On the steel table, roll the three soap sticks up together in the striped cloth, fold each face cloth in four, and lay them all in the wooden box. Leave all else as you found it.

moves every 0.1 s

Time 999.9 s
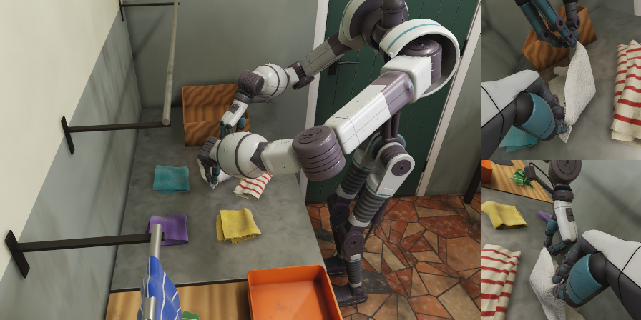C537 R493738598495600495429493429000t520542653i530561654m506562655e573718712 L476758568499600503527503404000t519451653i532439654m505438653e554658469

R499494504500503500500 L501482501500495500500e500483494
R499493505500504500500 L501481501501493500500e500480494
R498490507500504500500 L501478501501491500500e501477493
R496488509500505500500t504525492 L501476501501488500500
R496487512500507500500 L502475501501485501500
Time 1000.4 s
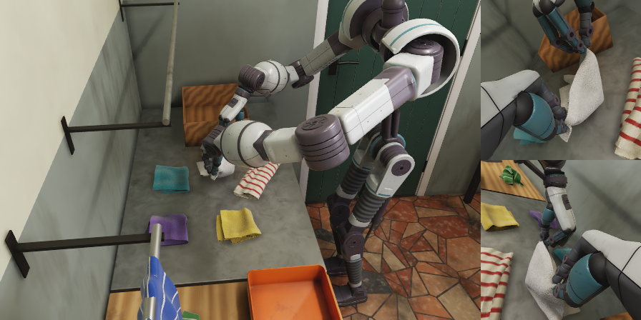C537 R492733602495600495424493435000t520542653i530561654m506562655e573717713 L476747568498600504543505410000t519451653i532439654m505438653e555647465

R495485513500508500500 L503474502501483501500e503469492
R495484514500508500500 L504472502501482500500e508483489
R494485514501507500500 L505474502501481500500e512495487
R494484514501508500500 L504475502501481500500
R494483513500508500500 L502473502501482501500
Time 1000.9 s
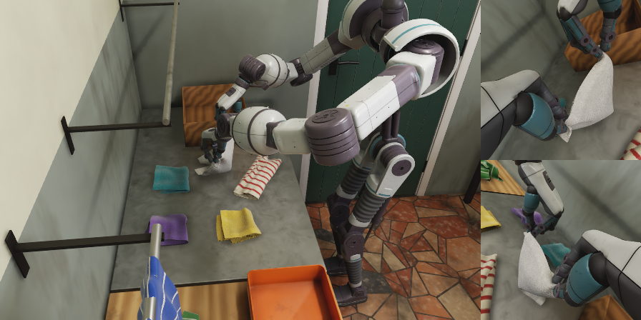C537 R489724609494600496415493447000t520542653i530561654m506562655e572715714 L478732569495600505570507429000t518450653i532440654m505438654e559639460

R494486514500508500500 L503476503500483500500
R493487514500508500500 L503477504500483500500
R493485514501508500500 L502475505500483500500
R493485514501508500500 L503477505500483500500
R493486513500508500500 L504479505499483500500
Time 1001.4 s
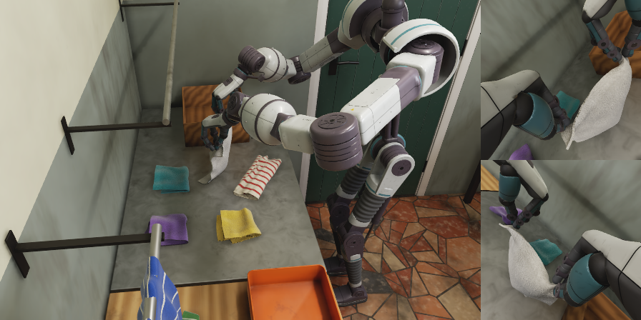C537 R486717617494600497409493460000t519542653i530561654m506562656e570713715 L480720571494600504589507454000t517447652i531444652m505437654e561641458

R493487513500507500500 L504480505499483500500e493497506
R493487512501507500500 L503480506500484500500t507479492e492495507
R494488511501507500500 L503482506500485500500
R494490509500507500500 L503485506499486500500t505498500i499495501m501500500
R494490509500507500500 L504486506499487500500i499494501
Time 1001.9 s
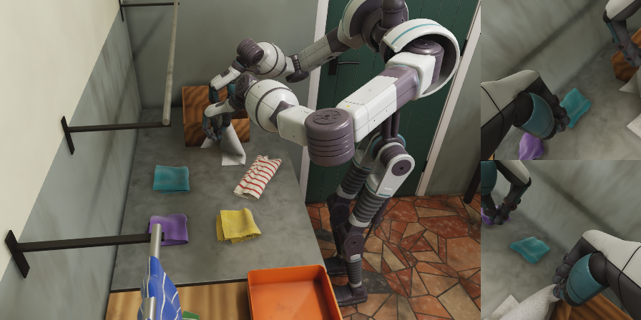C537 R482711623494600498404493472000t519542653i530560654m506562656e568712716 L481710574493600502598507481000t517447652i531441654m506436654e558640461

R494490509500507500500 L504486506499487500500
R494490508500506500500 L504487506500487500500t505490497i499504498m500504498
R495492508501506500500 L504489506500488499500t505493497i500503498m500504498
R496494506501505500500 L503492504499491499500t504499499i500499500m500502499e490494510
R497495504500504500500 L502494503499494500500t503502500i500497501m500501500
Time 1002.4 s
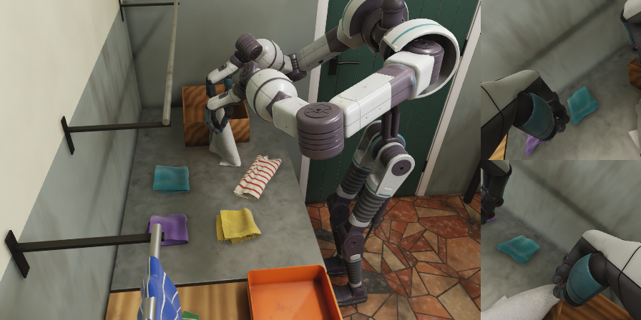C537 R480706627494600499402494482000t519542653i530560654m506562656e565710715 L483704576493600500600507501000t517447652i531439653m506435654e553639466

L501497502499496500500t503501500
Li501498501m499500500
L500499500500500500500
hold
L500500500m501500500
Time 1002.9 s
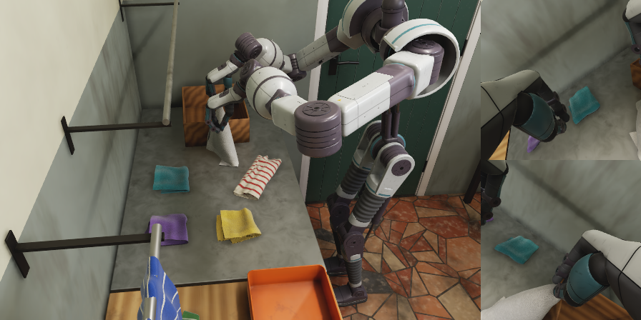C537 R479706627493600499402493483000t519542653i530560654m506562656e565710714 L483704576493600500600507503000t519448652i532436654m505435654e551638467

Lm501501500
hold
Li499501500
hold
hold
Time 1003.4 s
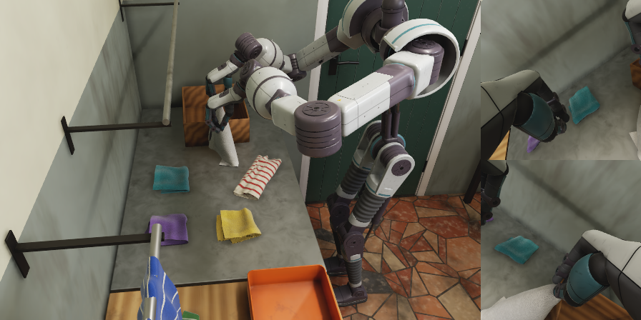C537 R479706627493600499402493483000t519542653i530560654m506562656e565710714 L483704576493600500600507503000t519449652i531436655m506436655e551638467

hold
hold
hold
hold
hold
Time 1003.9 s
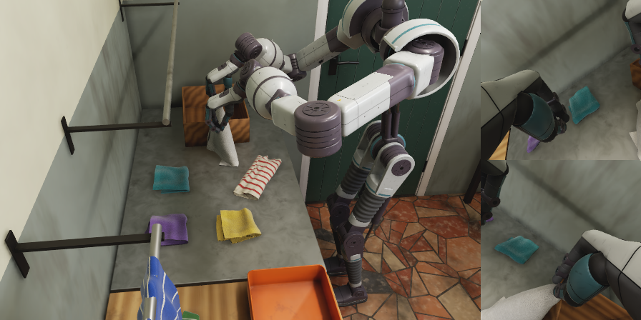C537 R479706627493600499402493483000t519542653i530560654m506562656e565710714 L483704577493600500600507503000t519449652i531436655m506436654e551638467

hold
hold
hold
hold
hold
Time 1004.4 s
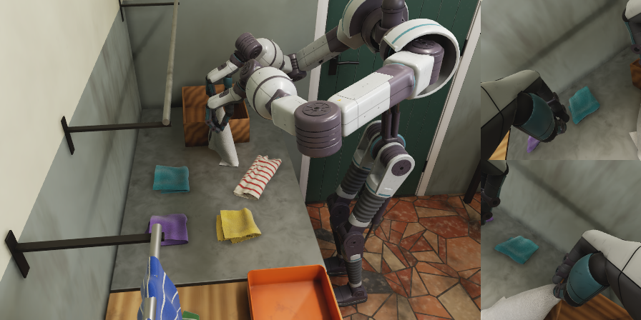C537 R479706627493600499402493483000t519542653i530560654m506562656e565710714 L483704576493600500600507503000t519449652i531436655m506436654e551638467

hold
hold
hold
hold
hold
hold
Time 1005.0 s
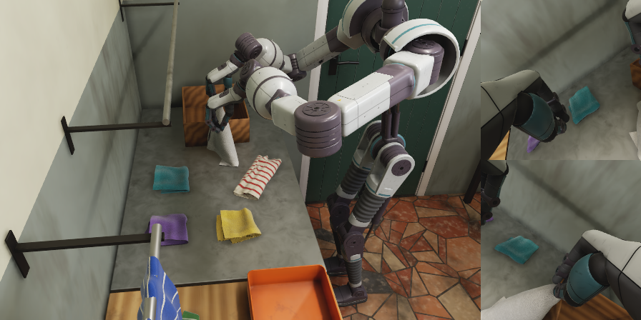C537 R479706627493600499402493483000t519542653i530560654m506562656e565710714 L483704576493600500600507503000t519449652i531436655m506436654e551638467

R500495499500497500500 L500502496503500500500t502500500i500499500m500499500
R500489497500493500500 L501503492507500500500t501510501i501489501m500491500
R500483494500490500500 L502505487511499500500t501523502i501480501m500478501
R501481492500487500500e490487506 L503507486514499500500t501527501i499477501m500474501
R501479492500485500500 L503510484517499500500i499482499m500483500
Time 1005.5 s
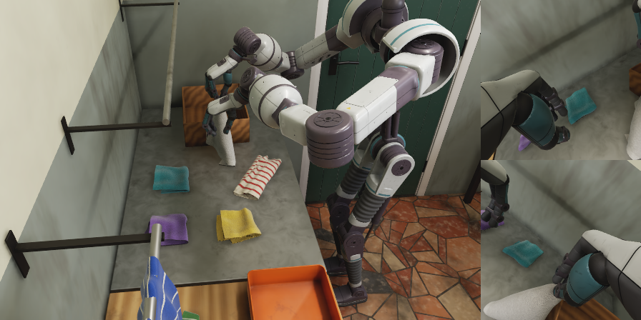C537 R479700625493600498405493470000t519542653i530561654m506562656e562706716 L484706573493599514600506505032t520469654i531418656m506416655e560642459

R500478492500484500500 L502510485518500501500i499489499m500491499
R500479492499484500500 L503511486517500501500t501502500i499495499e534512475
R500482492499484500500 L503511487517499500500
R500483492500483500500 L503513488517499500500
R500483492500482499500 L502514488517499500500
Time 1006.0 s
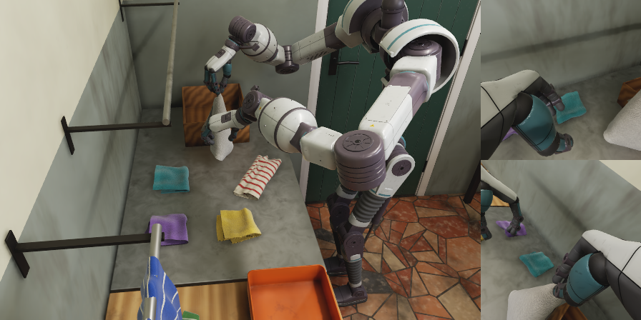C537 R480690620494600497418493443000t520542653i530561654m506562655e556700717 L485711568493590543600504507050t521477653i530407655m505407654e577649447

R500484491500482499500 L503516488517499500500
R499486491499482500500 L503517489517499500500
R500487490499481500500 L503518491517499500500
R499487491500481500500 L503517492516499500500
R499490492500482499500 L503514495514499500500
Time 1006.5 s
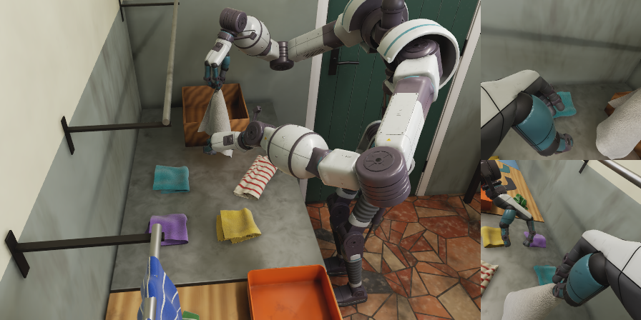C537 R480682615495600495442493419000t521542653i530561654m506562655e549695714 L487719564493573568600501509050t521477653i530407655m506407654e590657442

R499492493500483499500 L502513496513499500500
R499494493500484500500 L503512499513499501500
R499494493500483500500 L502510500512500501500
R500495493500483499500 L502509501511500501500
R499496493500484499500 L501508502511500502500
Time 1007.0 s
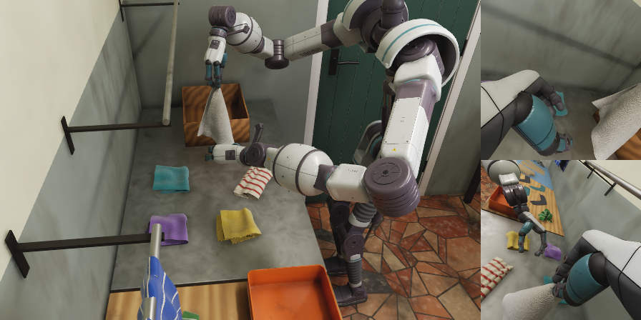C537 R479678612498600494470493405000t521542653i530562654m506561655e543691710 L488723564492556582600500510050t521477653i530407655m506407654e596665441

R499497494500485500500 L501509503510499501500
R499497494500486500500 L501507503508499501500
R500497496500489500500 L500504503506500501500
R500499497500493499500 L501504502505500501500
hold
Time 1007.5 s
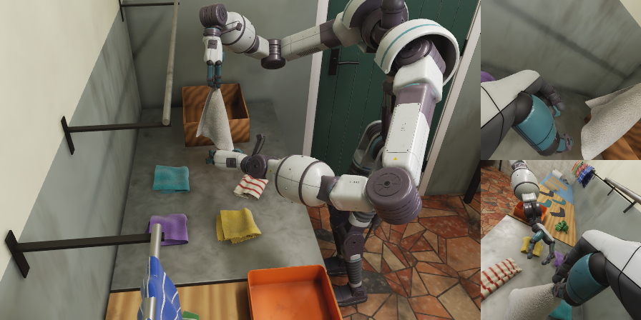C537 R479677609499600493491493401000t522542653i530562654m506561655e539689705 L488726565491544589600500510050t521477653i530407655m506407654e599674443

R499500500500499500500
hold
hold
hold
hold
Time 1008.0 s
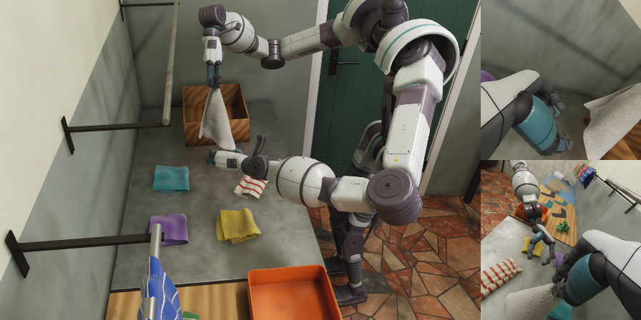C537 R479677609499600493492493401000t522542653i530562654m506561655e539689705 L489726565491544589599500510050t521477653i530407655m506407654e600675443

hold
hold
hold
hold
hold
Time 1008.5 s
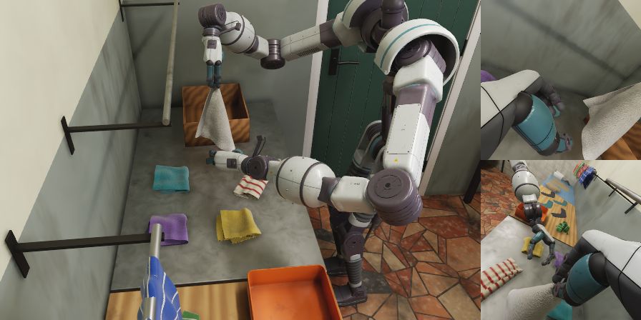C537 R479677609499600493492493401000t522542653i530562654m506561655e539689705 L489726565491544589599500510050t521477653i530407655m506407654e600675443

hold
hold
hold
hold
hold
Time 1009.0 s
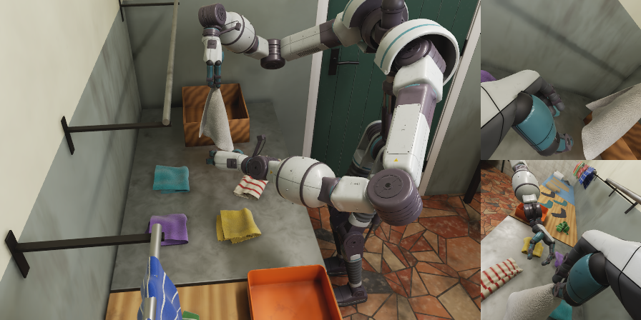C537 R479677609499600493492493401000t522542653i530562654m506561655e539689705 L489726565491544589599500510050t521477653i530407655m506407654e600675443

hold
hold
hold
hold
hold
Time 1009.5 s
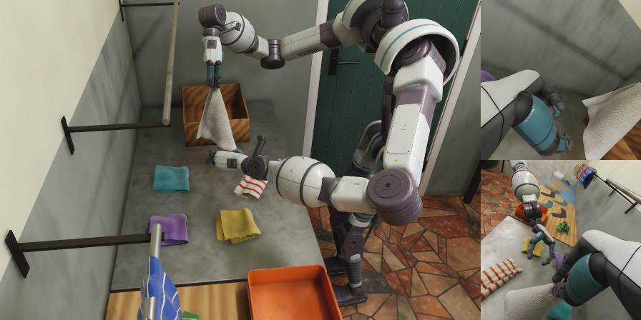C537 R479677609499600493492493401000t522542653i530562654m506561655e539689705 L489726565491544589599500510050t521477653i530407655m506407654e600675443

hold
hold
hold
hold
hold
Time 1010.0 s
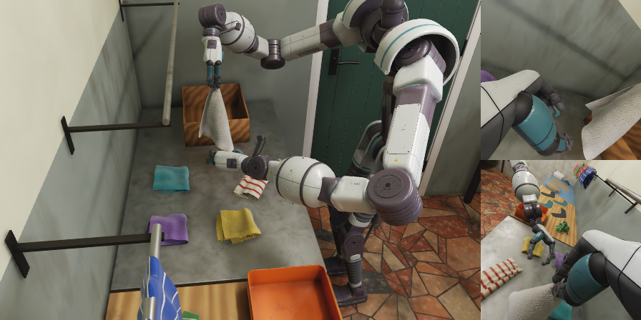C537 R479677609499600493492493401000t522542653i530562654m506561655e539689705 L489726565491544589599500510050t521477653i530407655m506407654e600675443

hold
hold
hold
hold
hold
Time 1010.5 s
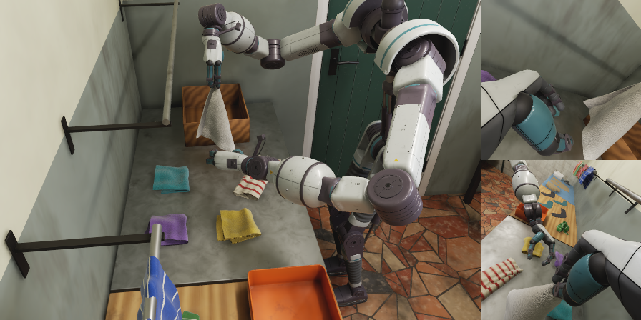C537 R479677609499600493492493401000t522542653i530562654m506561655e539689705 L489726565491544589599500510050t521477653i530407655m506407654e600674443

hold
hold
hold
hold
hold
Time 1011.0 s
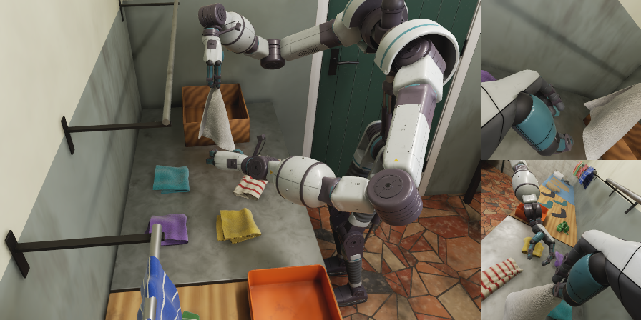C537 R479677609499600493492493401000t522542653i530562654m506561655e539689705 L489726565491544589599500510050t521477653i530407655m506407654e600675443

hold
hold
hold
hold
hold
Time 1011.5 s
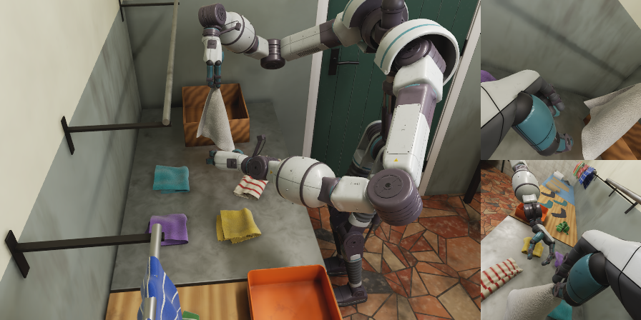C537 R479677609499600493492493401000t522542653i530562654m506561655e539689705 L489726565491544589599500510050t521477653i530407655m506407654e600675443

hold
L494499503501502500500t500496500i500502500m500502500
L487499507502504500500t500493500i500505500m500505500
L480498509502506500500
L478498511502507500500t500495500i500505500m500505500
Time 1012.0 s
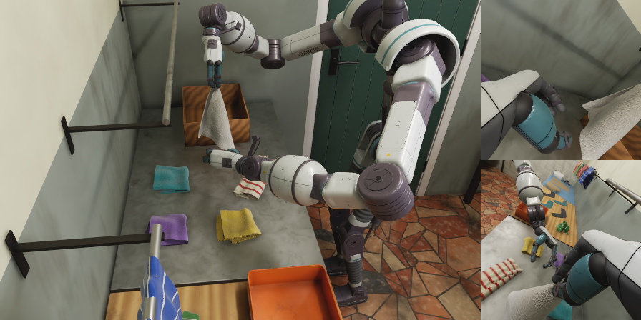C537 R479677609499600493492493401000t522542653i530562654m506561655e539689705 L484726568496542591600500505040t521471653i530411655m506411654e591669445

L475496513502508500500t500496500i500505500m500505500
L474497515502509500500t500501500i500501500m500501500
L473497516502509500500t500494499i500503500m500502500e454472523
L475498516502509500500t500499500i500501500e459479525
L478499517501508500500t500496499i500503499e463483526
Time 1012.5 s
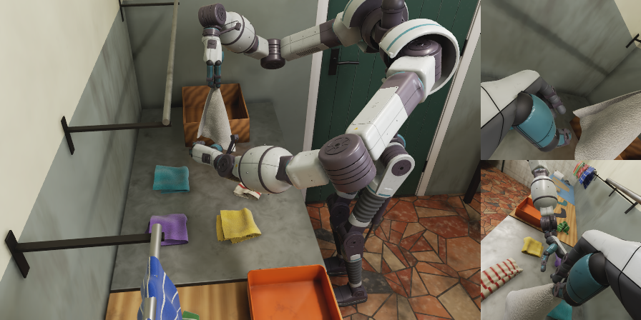C537 R479677609499600493492493401000t522542653i530562654m506561655e539689705 L472725576510537592599500489030t522466653i530416655m506415654e567654455

L480499517501507500500t501491498i500507499m500504499
R501499500 L481500518501507500500t500501500i500500501m500501500
L481500519501508500500i500498501
L481499521501508500500
L481499522501508500500
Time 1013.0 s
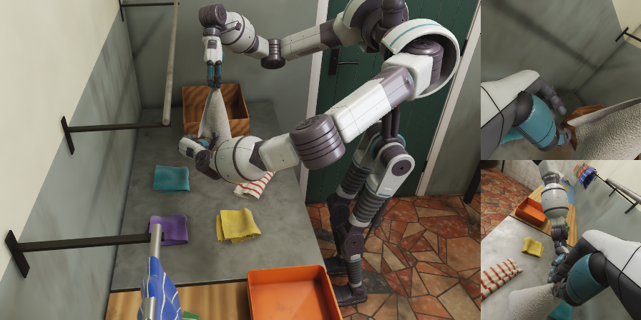C537 R479677609499600493492493401000t522542653i530562654m506561655e539689705 L462724585524535590597500475029t522466653i530417655m506417654e550648470

L482501521501507500500
L484500520500506500500
L488500519500504500500
L491500517500503500500
L495501515
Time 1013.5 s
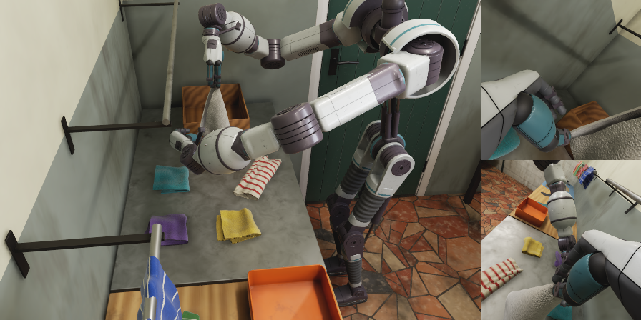C537 R479677609499600493492493401000t522542653i530562654m506561655e539689705 L455725595533534588593500464030t522467653i530417655m506417654e540648484

L497500513500501500500
L500502513
L502504512
L503504512
L503503511
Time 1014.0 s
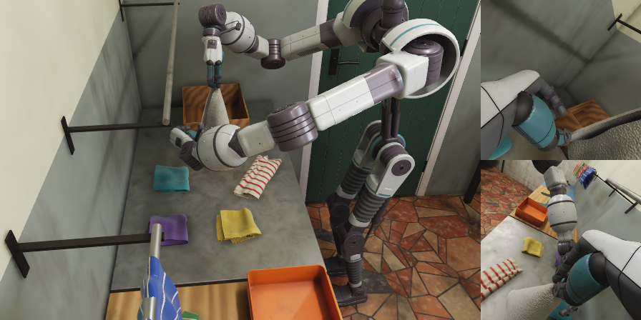C537 R479677609499600493492493401000t522542653i530562654m506561655e539689705 L455726602534534587593500464030t522467653i530417655m506417654e538650488

L504504511
L505505510
L505505509
L505504507
L505504506
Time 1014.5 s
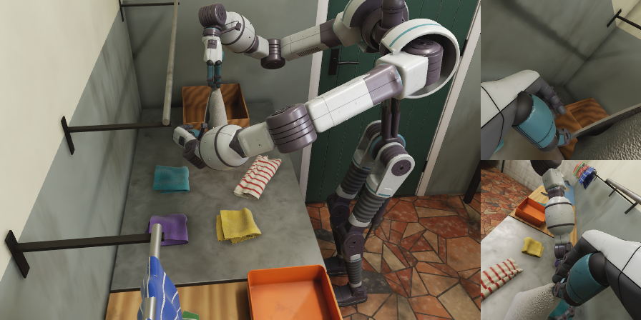C537 R479677609499600493492493401000t522542653i530562654m506561655e539689705 L457728607534534587593500464030t522467653i530417655m506417654e538652490

L504503504
hold
hold
hold
hold
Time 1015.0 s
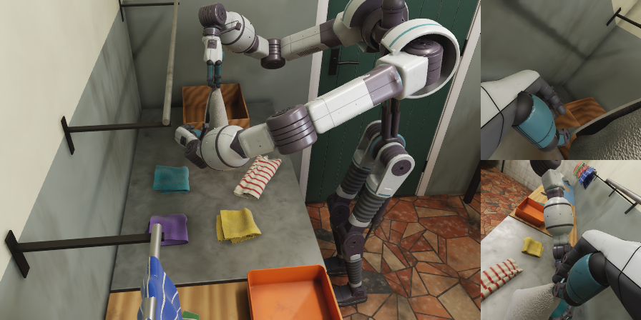C537 R479677609499600493492493401000t522542653i530562654m506561655e539689705 L458729608534534588593500464030t522467653i530417655m506417654e538653489

hold
hold
hold
hold
hold
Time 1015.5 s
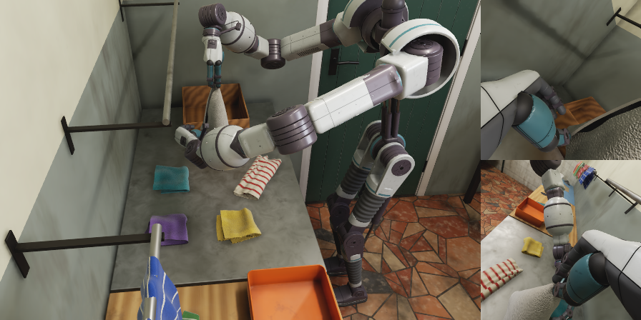C537 R479677609499600493492493401000t522542653i530562654m506561655e539689705 L458729608534534587593500464030t522467653i530417655m506417654e538653489

hold
hold
L500500498
L499499496
L497497493
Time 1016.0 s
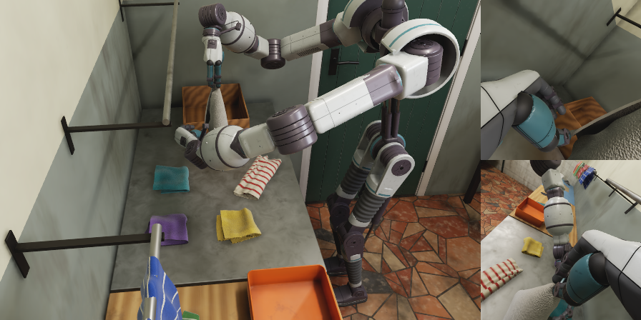C537 R479677609499600493492493401000t522542653i530562654m506561655e539689705 L458729607534534587593500464030t522467653i530417655m506417654e538653489

L496496492
L496496491
L497497490
L497497490
L497497491
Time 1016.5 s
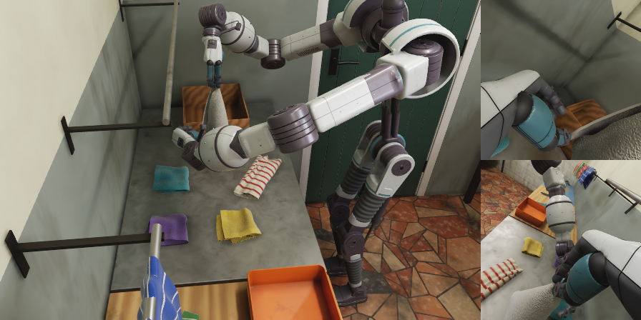C537 R479677609499600493492493401000t522542653i530562654m506561655e539689705 L457727602534534587593500464030t522467653i530417655m506417654e538651488

L497497493
L498498495
L499499498
hold
hold
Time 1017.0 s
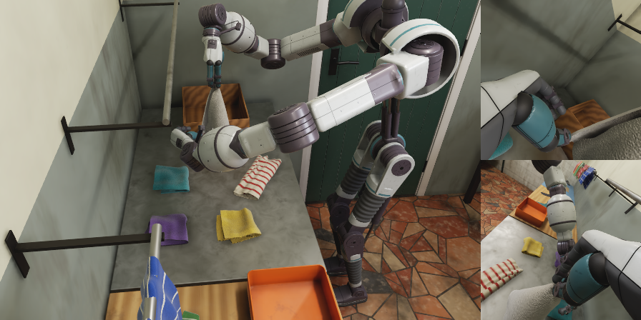C537 R479677609499600493492493401000t522542653i530562654m506561655e539689705 L456726600534534587593500464030t522467653i530417655m506417654e539650487

hold
hold
hold
hold
hold
hold
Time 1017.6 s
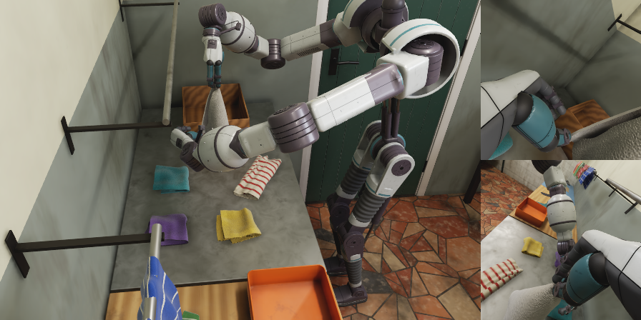C537 R479677609499600493492493401000t522542653i530562654m506561655e539689705 L456726600534534587593500464030t522467653i530417655m506417654e539650487

hold
hold
hold
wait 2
L498498497t500504500i500497500m500497500
L497497493t500506500i500494500m500494500
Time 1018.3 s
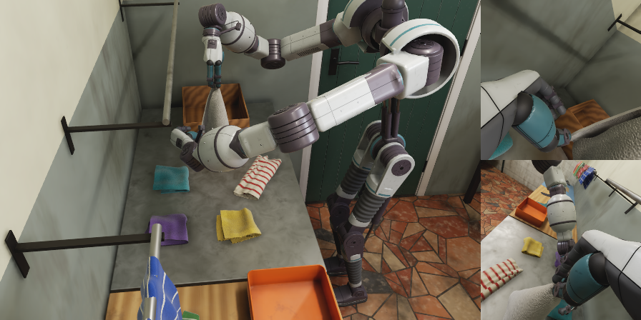C537 R479677609499600493492493401000t522542653i530562654m506561655e539689705 L455726600534534587593500464032t522468653i530416655m506416654e539650487

L496496490
L496496490t500503500
L498496490
L500497491
L503499492
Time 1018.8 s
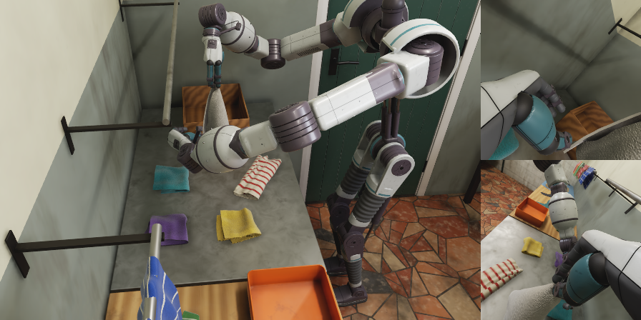C537 R479677609499600493492493401000t522542653i530562654m506561655e539689705 L454724595534534587593500464042t521473653i530411655m506411654e539648485

L506499493
L507499494
L506499496
hold
L501500500
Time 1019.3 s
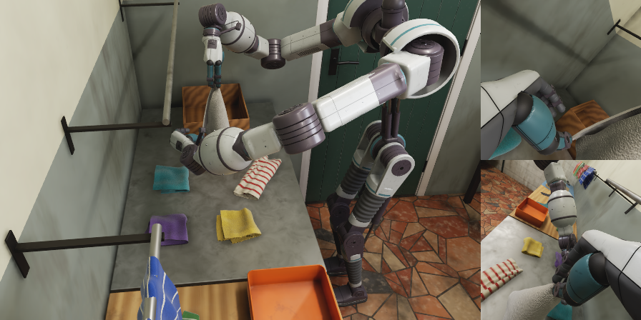C537 R479677609499600493492493401000t522542653i530562654m506561655e539689705 L457723592534534588593500464042t521473653i530411655m506411654e541647482

hold
hold
hold
hold
hold
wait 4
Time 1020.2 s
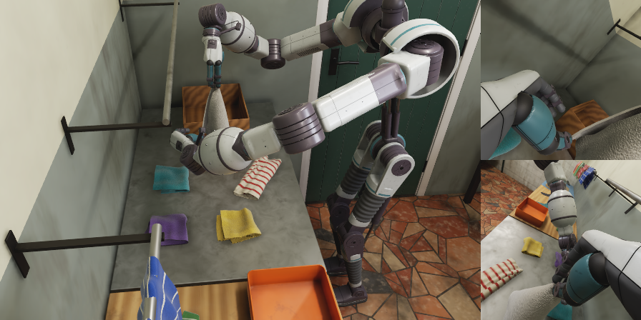C537 R479677609499600493492493401000t522542653i530562654m506561655e539689705 L457723592534534587593500464042t521473653i530411655m506411654e541647482

hold
hold
hold
hold
hold
L502500499501498500500
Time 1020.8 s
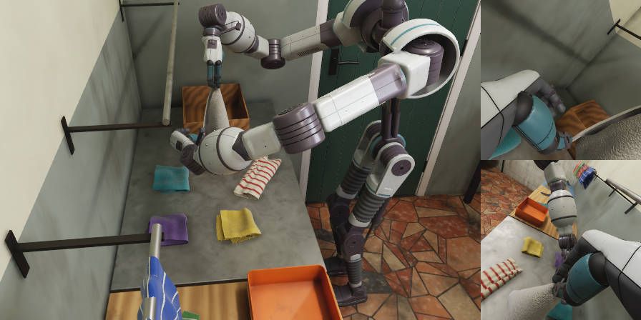C537 R479677609499600493492493401000t522542653i530562654m506561655e539689705 L457723592534534588593500464042t521473653i530411655m506411654e541647482

L504501499501496500500
L507503498501494500500
L509502498501492500500
L510502498501491499500
L510503498501491499500
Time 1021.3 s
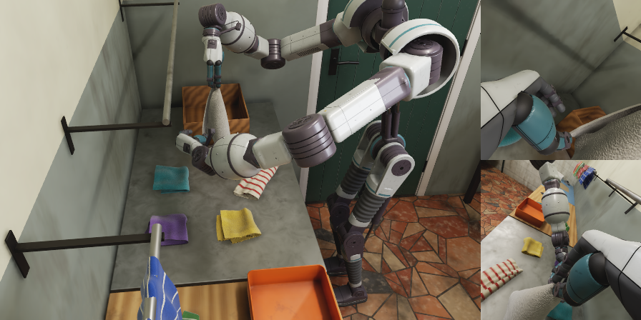C537 R479677609499600493492493401000t522542653i530562654m506561655e539689705 L460724592522532592597500476042t521473653i530411655m506411654e548652474

L509503498501492500500
L509503498501493500500
L507502499501494500500
L505501499501495500500
L503501499
